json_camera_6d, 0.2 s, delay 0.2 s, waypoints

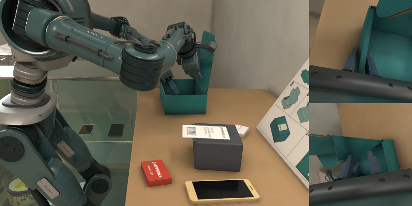R 153 -113 1036, 39 44 81, 1 88 -48, 35. L 95 -54 1270, 51 81 31, 4 34 -94, 21. Base. Camera 1204, 1 -95 -32
{"right": {"position": [0.153, -0.113, 1.036], "rotation": [0.920, -0.194, -0.339, 0.007, 0.876, -0.483], "gripper": 0.035}, "left": {"position": [0.095, -0.054, 1.270], "rotation": [0.862, -0.488, -0.139, 0.038, 0.336, -0.941], "gripper": 0.021}, "base": [0.000, 0.000, 0.000]}

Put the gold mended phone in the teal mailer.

{"right": {"position": [0.099, -0.087, 0.967], "rotation": [0.955, -0.180, -0.237, 0.008, 0.811, -0.584], "gripper": 0.087}, "left": {"position": [0.096, -0.094, 1.257], "rotation": [0.858, -0.489, -0.160, 0.015, 0.334, -0.942], "gripper": 0.060}, "base": [0.000, 0.000, 0.000]}
